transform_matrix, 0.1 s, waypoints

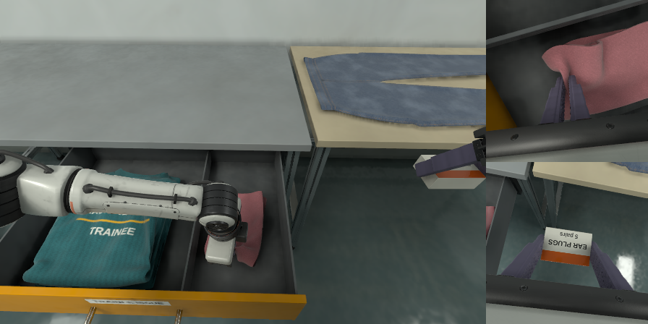R 432 -359 306, 50 0 -87, 1 -100 0, 78. L 413 32 33, 18 -3 -98, 97 -14 18, 9. Base. Head 0 46. Camera 151 0 611, 70 0 -72, 0 -100 0
right matrix: 0.866 0.005 0.500 0.432 0.004 -1.000 0.004 -0.359 0.500 -0.001 -0.866 0.306; gripper: 0.078
left matrix: 0.145 0.974 0.175 0.413 0.989 -0.142 -0.029 0.032 -0.004 0.178 -0.984 0.033; gripper: 0.009
base: 0.000 0.000 0.000
head: 0.001 0.798

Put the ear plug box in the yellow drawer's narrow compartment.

right matrix: 0.868 0.003 0.497 0.432 0.001 -1.000 0.004 -0.358 0.497 -0.003 -0.868 0.306; gripper: 0.074
left matrix: 0.146 0.975 0.169 0.411 0.989 -0.143 -0.028 0.033 -0.003 0.172 -0.985 0.032; gripper: 0.005
base: 0.000 0.000 -0.001
head: -0.014 0.797
